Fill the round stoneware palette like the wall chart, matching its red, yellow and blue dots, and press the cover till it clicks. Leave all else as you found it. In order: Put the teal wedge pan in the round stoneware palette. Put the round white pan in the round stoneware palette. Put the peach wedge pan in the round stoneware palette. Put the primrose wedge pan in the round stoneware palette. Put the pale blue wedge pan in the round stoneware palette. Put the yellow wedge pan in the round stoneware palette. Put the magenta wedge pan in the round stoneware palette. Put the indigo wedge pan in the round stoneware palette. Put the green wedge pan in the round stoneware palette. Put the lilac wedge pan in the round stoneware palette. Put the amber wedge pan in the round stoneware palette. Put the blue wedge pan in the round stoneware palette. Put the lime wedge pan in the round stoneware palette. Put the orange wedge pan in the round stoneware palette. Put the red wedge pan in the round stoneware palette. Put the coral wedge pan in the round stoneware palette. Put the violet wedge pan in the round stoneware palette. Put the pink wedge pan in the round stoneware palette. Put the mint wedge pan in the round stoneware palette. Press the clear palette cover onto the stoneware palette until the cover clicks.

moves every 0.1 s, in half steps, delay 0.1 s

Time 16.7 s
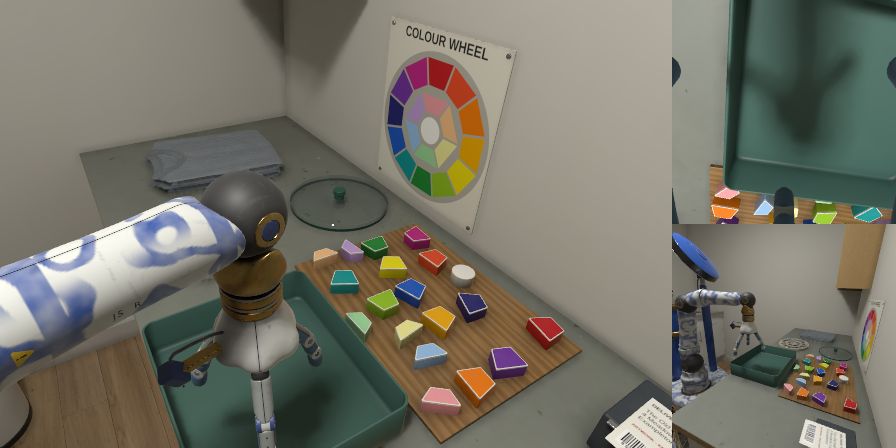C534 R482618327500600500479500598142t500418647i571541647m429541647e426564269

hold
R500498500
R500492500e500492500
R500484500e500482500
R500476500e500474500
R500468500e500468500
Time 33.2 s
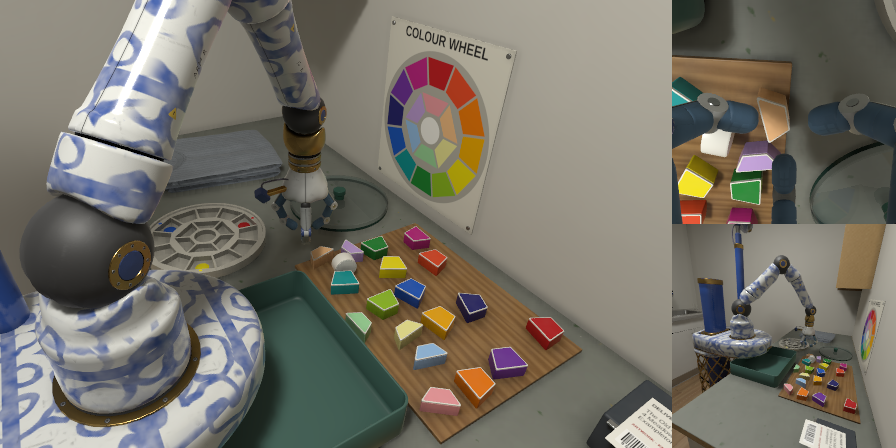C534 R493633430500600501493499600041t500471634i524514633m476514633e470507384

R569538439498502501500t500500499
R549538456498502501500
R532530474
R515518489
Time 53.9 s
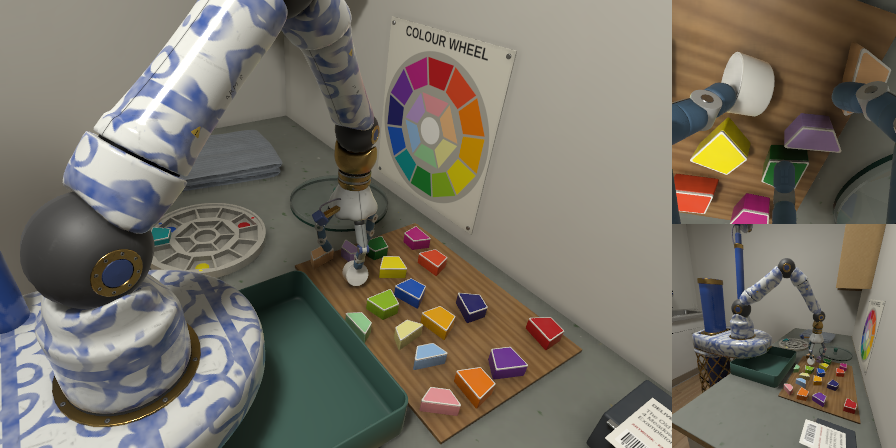C534 R513639426501600500471500596075t500455647i539523647m461523646e484514382

R496498516
R494498514
R497488509
R499476504
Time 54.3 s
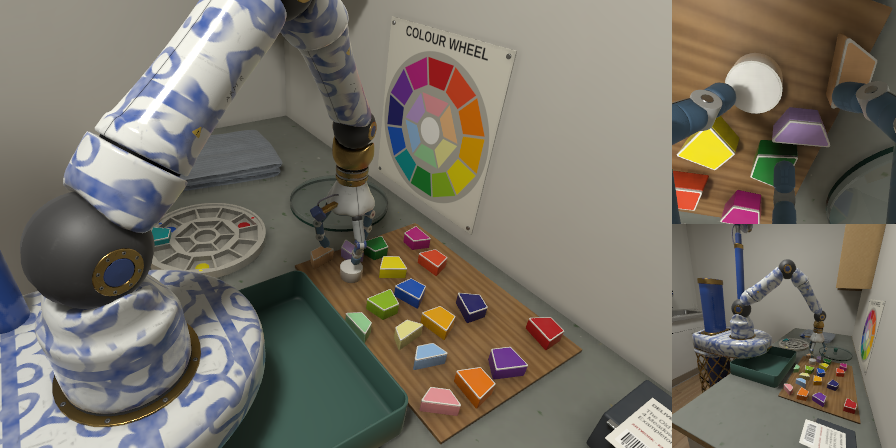C534 R512638430500600500471500596075t500455647i539523647m461523646e483515384

R500466500
R500464500
R502474499
hold
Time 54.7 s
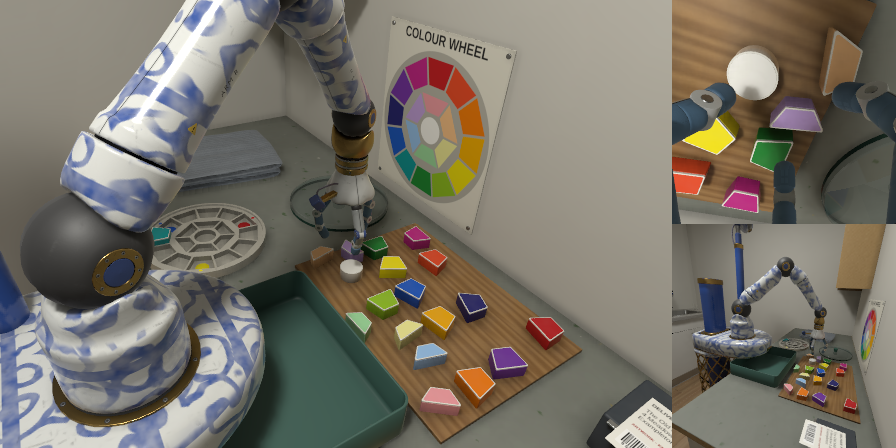C534 R512632430501600500471500596075t500455647i539523647m461523646e482512381

hold
hold
R501508489500524500500t500503498i497499498m502498499
R504518478500550500500t500508493i492496492m507496493
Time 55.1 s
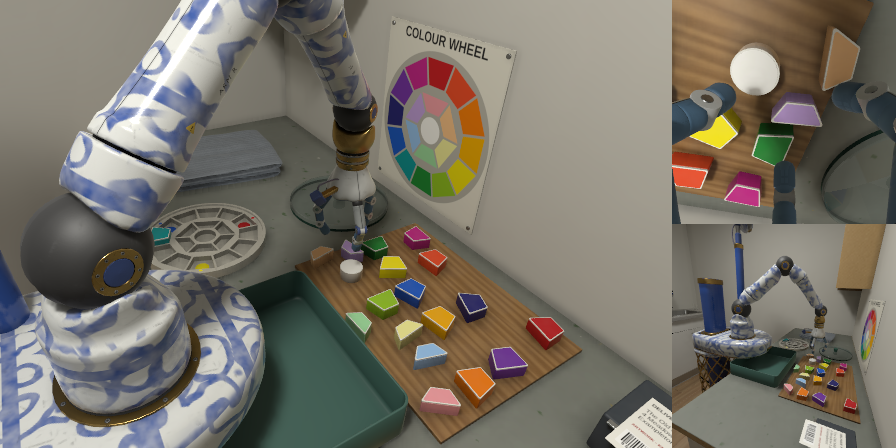C534 R512631430501600500471500596075t500455647i539523647m461523646e481511381

R507532469500568500500t500511489i490494487m511493486
R509542466500574500500t500511490i494496494m507496494
R508536472500558500500t500506498i497498499m504498499
R505524482500536500500t500496503i499500498m501500498
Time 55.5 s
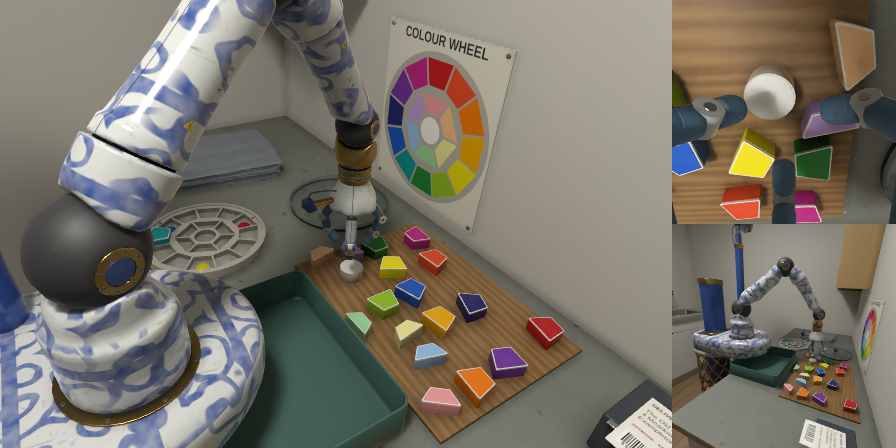C534 R513636425500600500508500600054t500464638i530518638m470518637e481512383

R502510493500516500500t500498500i497499495m502499495
Rt500500496i498499495
Rt500504495i501500500m499500500
Rt500503498i498498499m503498499
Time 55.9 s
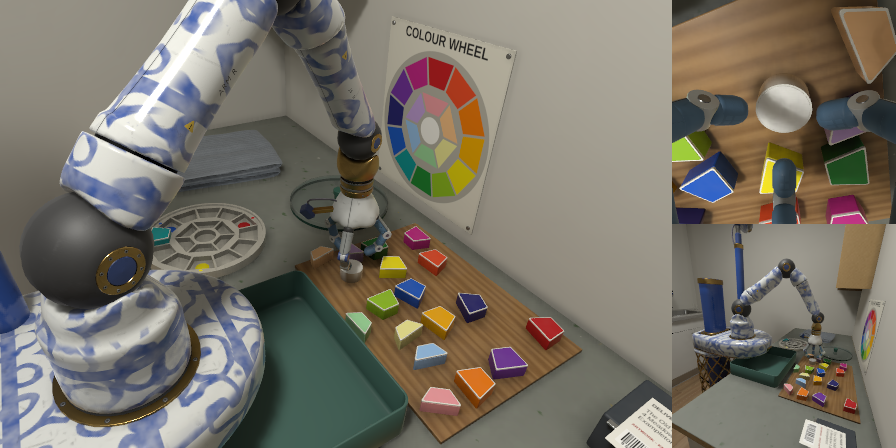C534 R514640422500600500531500595049t500466635i527516633m473516633e481514384

R500504500t500500499i500500499m500500499
R500524500500498500500t500499501i499499499m501499499
R500542500t500503498i496498498m504498498
R500538500500498500500t500501499i501500500m499500500
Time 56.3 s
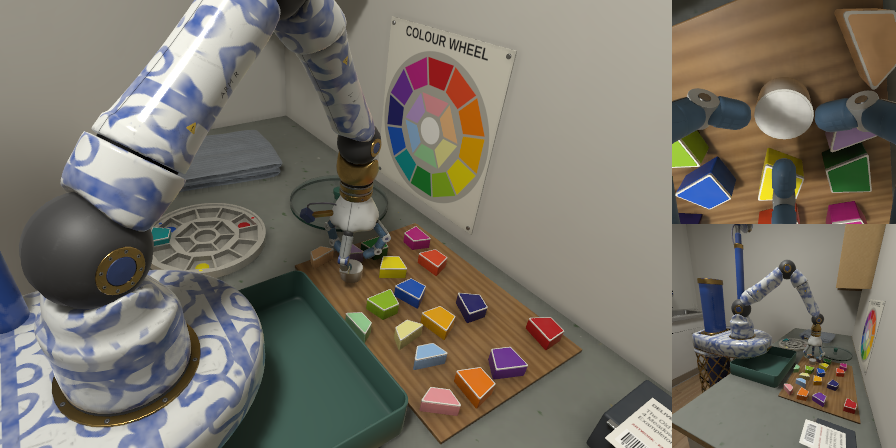C534 R514644422500600500530500595047t500467634i527515633m473515633e482515385

R500522500t500502498i498499500m502499500
R500510500t500503499i496498500m504498500
Rm504498500
Ri498499500m499500500
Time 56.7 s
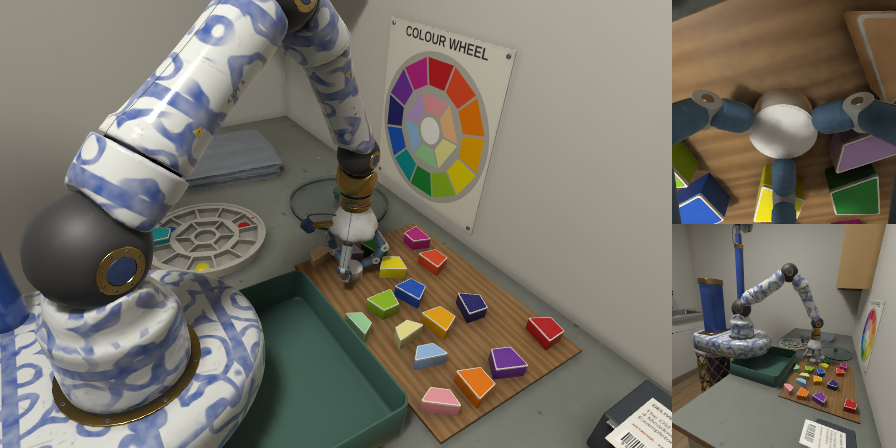C534 R514648422500600500530500595041t500471632i524514633m476514632e484518387

Rt500503499i498499499m502499499
Rt500505498i495497497m505497497
hold
Rt500504499m505497498
hold
R500498500t500504499i495497498m505497498
R500492500t500505498i494497497m506497497
R500480500i493496497m507496497
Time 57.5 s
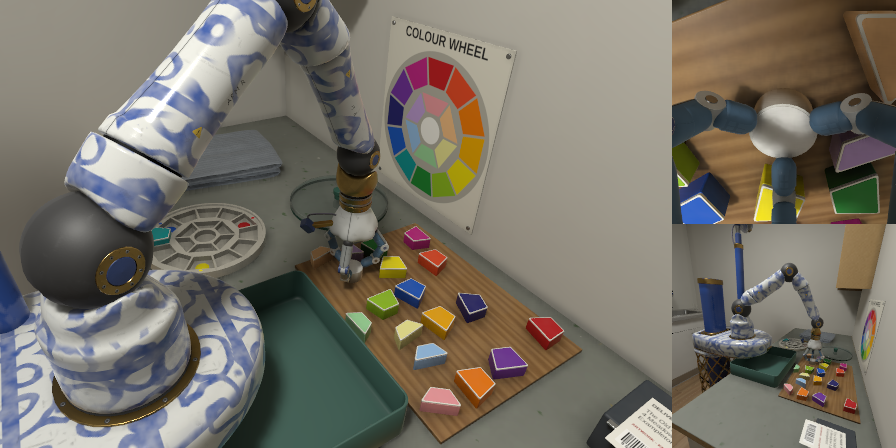C534 R514648422500600500530500595039t500472633i523514632m476514632e484518387

R499468498
R499460498
R500460500
R500474500
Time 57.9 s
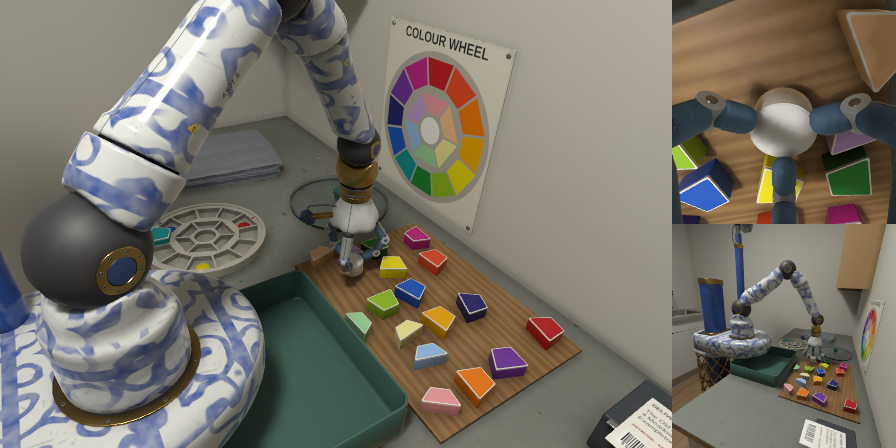C534 R514643422500600500530500595039t500472633i523514632m476514632e482515384

hold
hold
hold
R483492505
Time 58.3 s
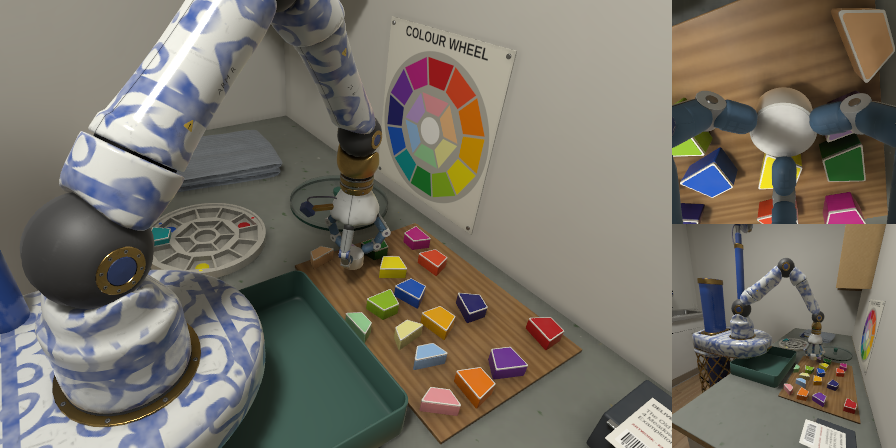C534 R514639422500600500530500595039t500472633i523514632m476514632e481513383

R462484513
R426480526
R396484538e435482520
R378492545501500502500e428488524
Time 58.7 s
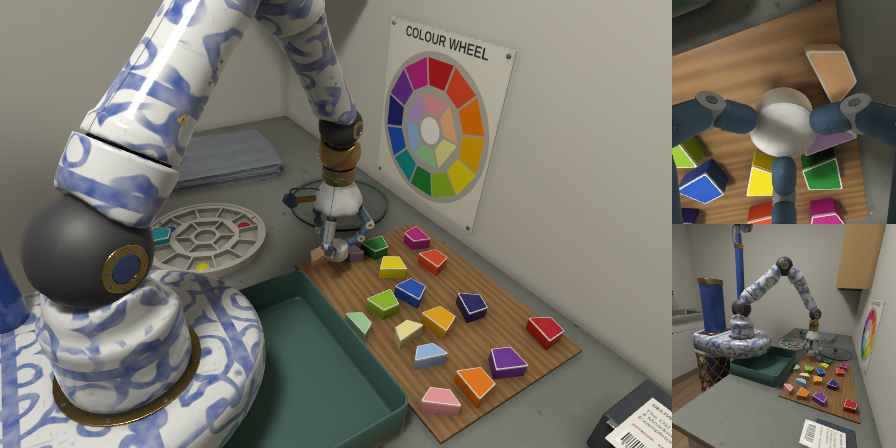C534 R503636426500600500530500595039t500472633i523514632m476514632e476510384

R376500546t500506497
R375502544
R375502544
R376502546
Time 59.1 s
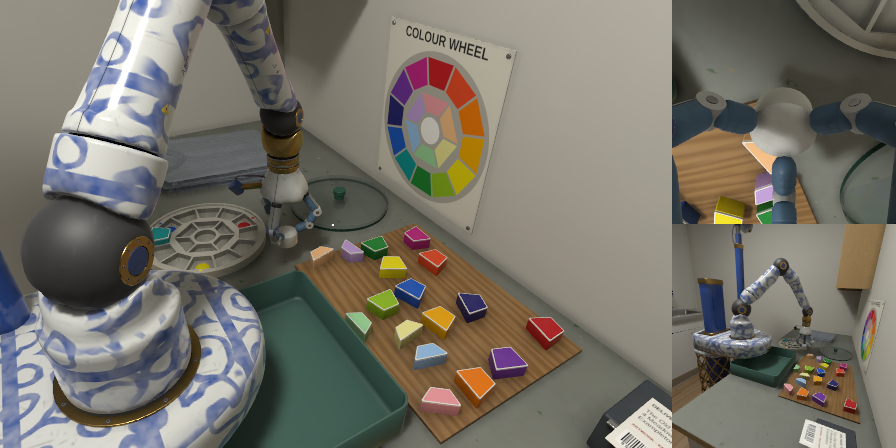C534 R477636436500600500530500595039t500472633i523514633m476514632e461509389

R378502545
R377502543501500502500
R379504543
R395512538
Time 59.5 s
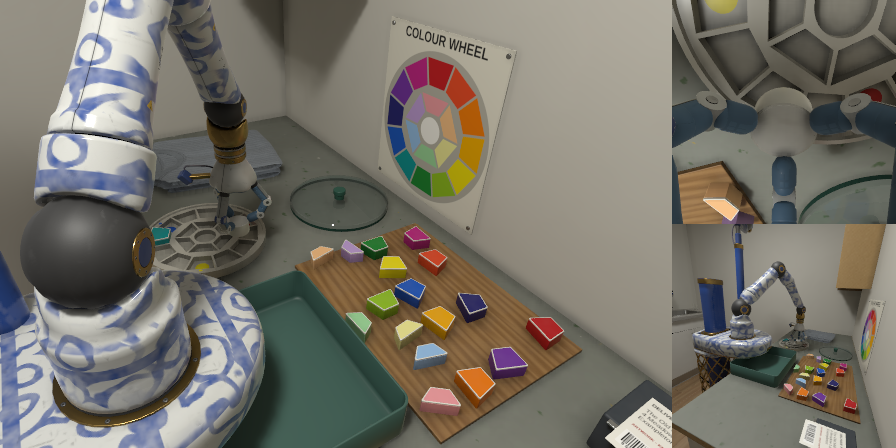C534 R454636445500600500530500595039t500472633i523514633m476514632e446511394

R415520530
R443520519501500502500
R466514512
R485506507
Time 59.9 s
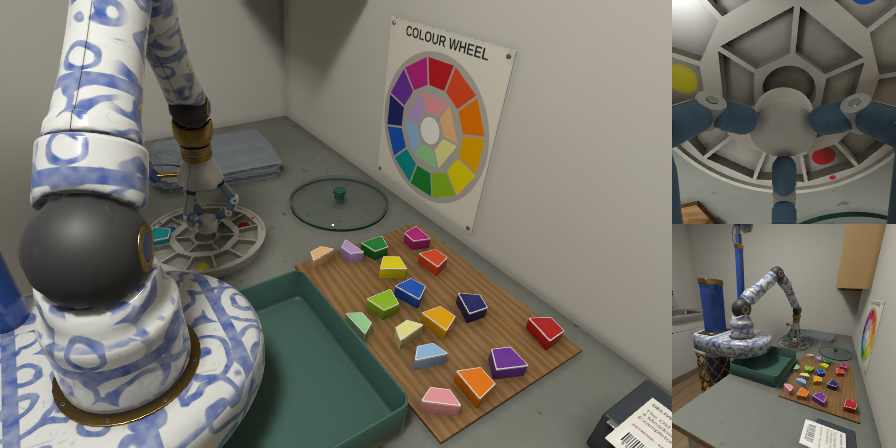C534 R435640452499600500530500595039t500472633i523514633m476514632e437516398

R496502501
hold
hold
hold
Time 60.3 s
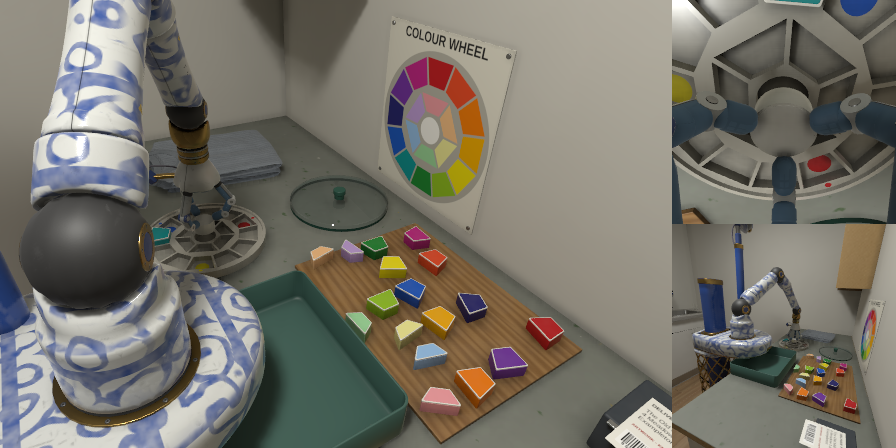C534 R434641453499600500530500595039t500472633i523514633m476514632e436517399

hold
R499506498
R498514499
R498516499
R500514500
R502512499
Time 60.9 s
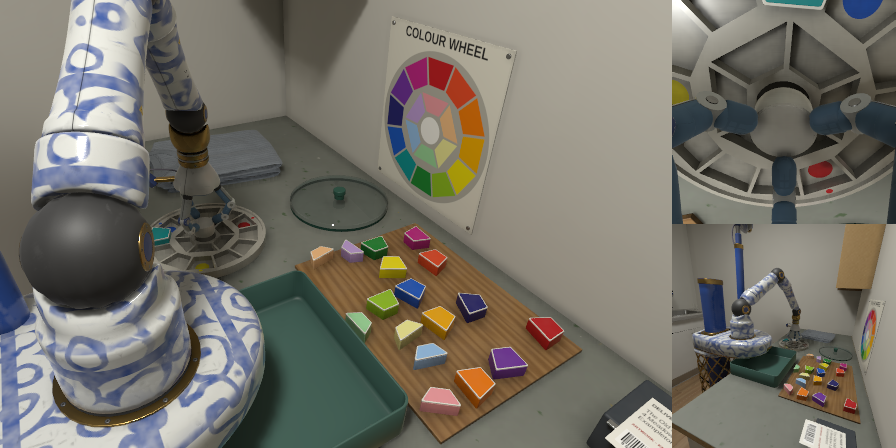C534 R433643453499600500530500595039t500472633i523514633m476514632e435518400

R502510499
R500508500
R500506500
hold
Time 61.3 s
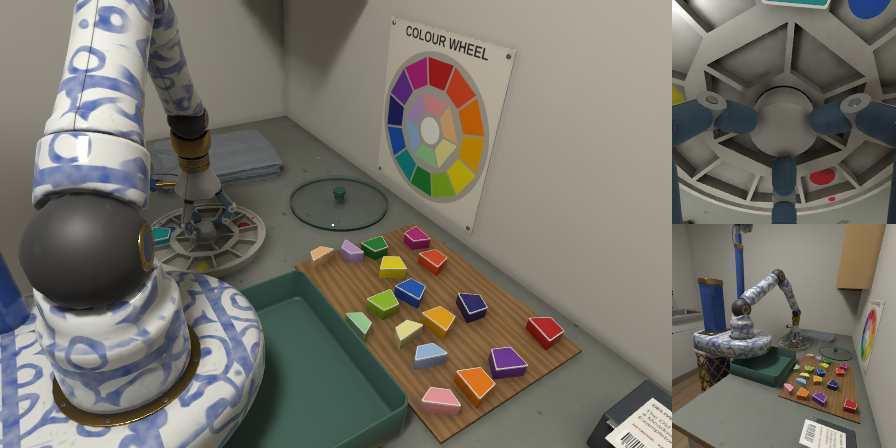C534 R433645453499600500530500595039t500472633i523514633m476514632e436519401

hold
hold
R499506498
R499512498
R500510500
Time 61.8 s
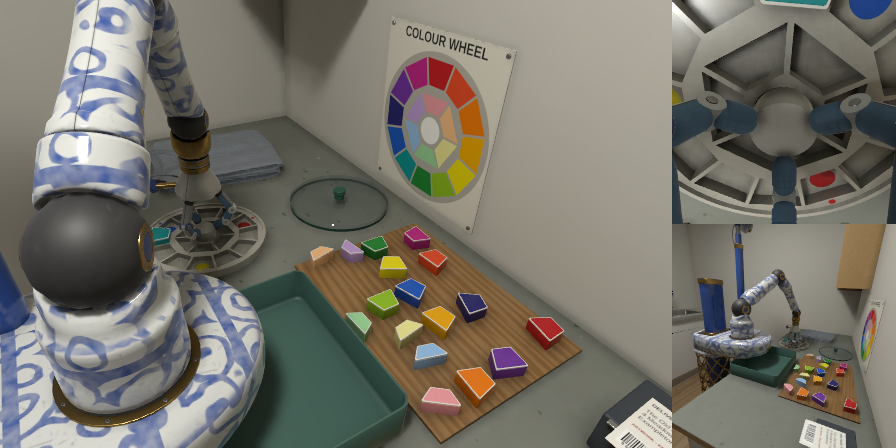C534 R433647453499600500530500595039t500472633i523514633m476514632e436520402

Rt500504498i494498497m506497497
R500498500t500501499i498499499m502499499
R500494500t500499500i501500500m499500500
R500484500t500498500i501501500m499501500
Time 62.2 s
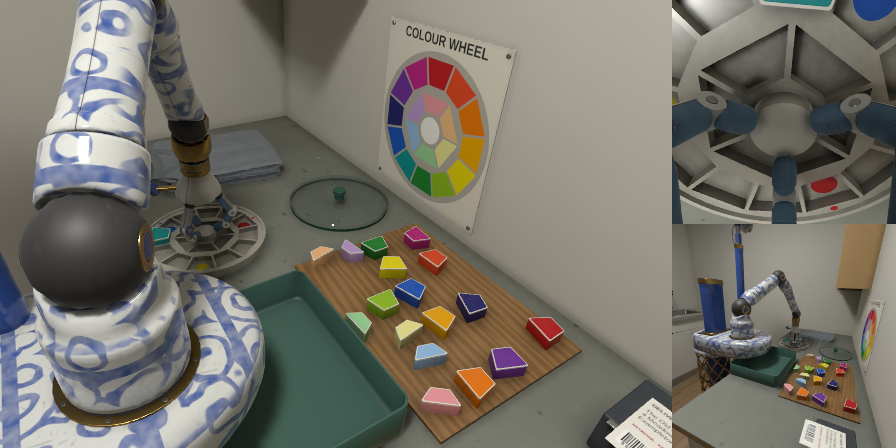C534 R433648452499600500530500595039t500472632i523514633m476514632e435521402

R504476499500498500500t500501500i499500500m501500500
R515472495500494500500t500501500i499500500
R534474490500488500500i500499500m501499500
R569476481500476500500
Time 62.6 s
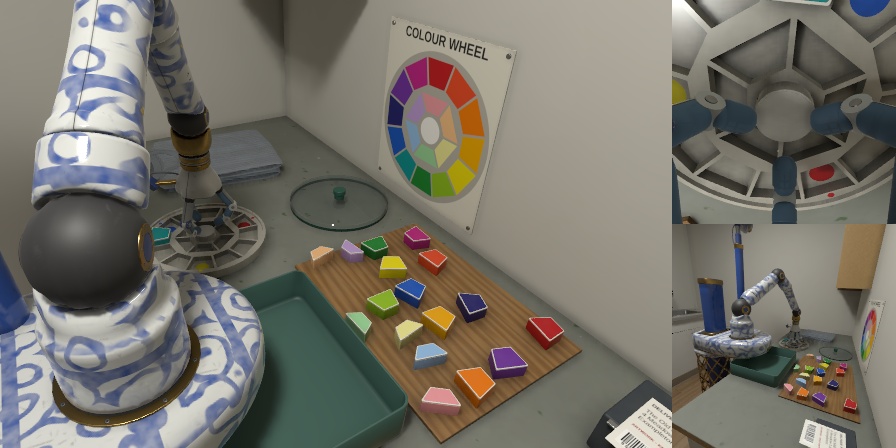C534 R435644452499600500528500596039t500472632i523514633m476514632e437518400

R601476474500464500500
R617484467500458500500
R621492465499458498500
R622496467499458498500
